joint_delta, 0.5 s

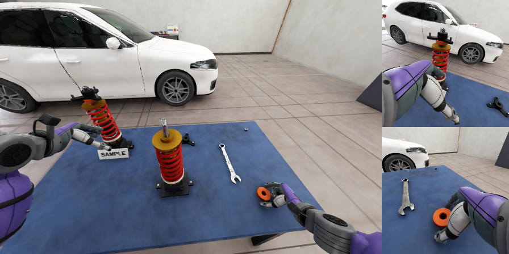R joints 58 71 -74 113 -7 -32 130, 457 -247 714, 23 50 -84, 91 -41 0, 47, tips 16 4 124, 15 89 125, 7 44 74, -10 40 66. L joints 19 35 36 138 39 -86 69, 436 373 951, 50 -40 -77, -62 -78 1, 96, tips 15 12 123, 21 -105 124, 4 -106 126, -12 -107 122. Torso joints 378. Base. Camera 185 15 1267, 75 14 -65, 18 -98 0

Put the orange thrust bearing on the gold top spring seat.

R498499500499498499501482t499512500i499488500m500500500r500500500 L501500499500500500500500t499501500i500499499m500499500 B500500500
